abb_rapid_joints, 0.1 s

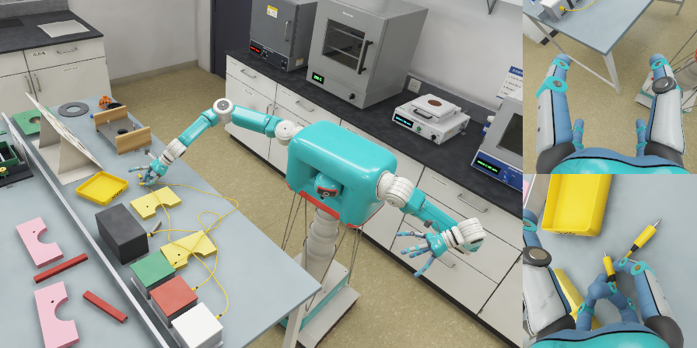R joints 60 88 -75 81 -114 34 49, 576 -636 20, 65 -27 -72, -66 27 -70, 67, tips 0 -98 105, 15 0 123, 0 -17 79, -15 0 124. L joints -26 57 71 127 -57 94 -89, 239 447 188, 51 -59 -62, -43 -80 40, 126, tips 0 73 123, 73 0 123, 0 -73 123, -73 0 123. Torso joints 369. Base. Camera 1316 645 1214, -61 -50 -61, -68 73 8
T_ROB_R: MoveAbsJ [59.8,88.4,-75.1,80.6,-114.3,33.6,49.2], vmax, fine, tool0;
T_ROB_R: g_MoveTo 67.5;
T_ROB_R: Set_thumb [0.0,-98.0,105.5];
T_ROB_R: Set_index [14.5,0.0,123.4];
T_ROB_R: Set_middle [0.0,-17.1,79.1];
T_ROB_R: Set_ring [-15.0,0.0,123.7];
T_ROB_L: MoveAbsJ [-25.8,57.2,70.5,126.9,-57.2,94.3,-88.9], vmax, fine, tool0;
T_ROB_L: g_MoveTo 126.1;
T_ROB_L: Set_thumb [0.0,72.7,123.1];
T_ROB_L: Set_index [72.8,0.0,123.1];
T_ROB_L: Set_middle [0.0,-72.8,123.1];
T_ROB_L: Set_ring [-72.8,0.0,123.1];
Set_torso [369.1];
Set_base [0.0,0.0,0.0];

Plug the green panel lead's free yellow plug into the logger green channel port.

T_ROB_R: MoveAbsJ [60.4,88.3,-74.7,82.3,-115.9,38.2,54.0], vmax, fine, tool0;
T_ROB_R: Set_index [14.6,0.0,123.3];
T_ROB_R: Set_middle [0.0,-17.1,79.0];
T_ROB_R: Set_ring [-15.0,0.0,123.6];
T_ROB_L: MoveAbsJ [-25.8,57.2,70.6,127.0,-57.2,94.2,-88.9], vmax, fine, tool0;
